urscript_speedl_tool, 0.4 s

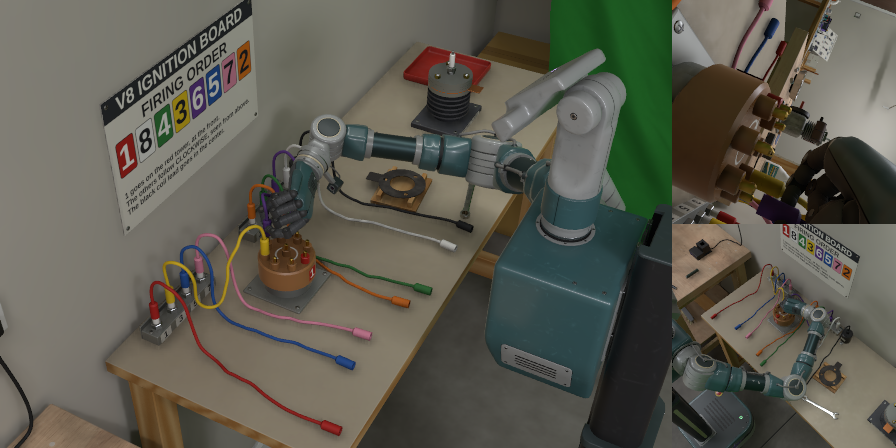R -132 1081 1283, -86 34 -39, 41 0 -91, 4, tips 19 33 106, 19 59 108, 6 45 62, -10 43 55, -22 42 50. Base. Camera 1209, 0 64 77, 100 0 0

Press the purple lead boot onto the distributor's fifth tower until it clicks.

speedl(in_tool([0.022, 0.000, 0.010, -0.01, -0.01, -0.01]), a=5)
rq_move(255)
set_thumb([0.000, 0.000, 0.000])
set_index([0.000, 0.000, 0.000])
set_middle([0.000, 0.000, 0.000])
set_ring([0.000, 0.000, 0.000])
set_little([0.000, 0.000, 0.000])
set_base([0.000, 0.000, 0.000])
